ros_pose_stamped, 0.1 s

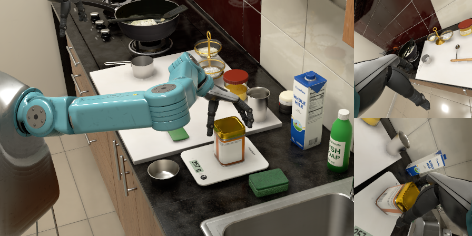R 424 -562 108, -24 -24 -94, 70 -72 0, 96, tips 15 -11 123, 21 106 124, 4 105 126. L 495 -26 314, 0 0 -100, -100 0 0, 96, tips 15 12 123, 21 -106 124, 4 -106 125. Camera -863 -1063 1056, 74 38 -55, 42 -90 -6
right_pose: {position: {x: 0.4240, y: -0.5625, z: 0.1076}, orientation: {x: 0.912, y: 0.371, z: -0.160, w: 0.066}}
right_gripper: {position: 0.0960}
right_thumb: {thumb_x: 0.0150, thumb_y: -0.0111, thumb_z: 0.1232}
right_index: {index_x: 0.0215, index_y: 0.1063, index_z: 0.1237}
right_middle: {middle_x: 0.0041, middle_y: 0.1053, middle_z: 0.1255}
left_pose: {position: {x: 0.4949, y: -0.0263, z: 0.3137}, orientation: {x: 0.708, y: -0.707, z: 0.000, w: 0.001}}
left_gripper: {position: 0.0960}
left_thumb: {thumb_x: 0.0152, thumb_y: 0.0119, thumb_z: 0.1231}
left_index: {index_x: 0.0212, index_y: -0.1056, index_z: 0.1242}
left_middle: {middle_x: 0.0041, middle_y: -0.1062, middle_z: 0.1253}

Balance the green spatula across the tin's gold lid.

right_pose: {position: {x: 0.4240, y: -0.5625, z: 0.1396}, orientation: {x: 0.912, y: 0.371, z: -0.160, w: 0.066}}
right_thumb: {thumb_x: 0.0150, thumb_y: -0.0122, thumb_z: 0.1226}
right_index: {index_x: 0.0214, index_y: 0.1065, index_z: 0.1237}
right_middle: {middle_x: 0.0041, middle_y: 0.1060, middle_z: 0.1255}
left_pose: {position: {x: 0.4948, y: -0.0262, z: 0.3138}, orientation: {x: 0.708, y: -0.707, z: 0.000, w: 0.000}}
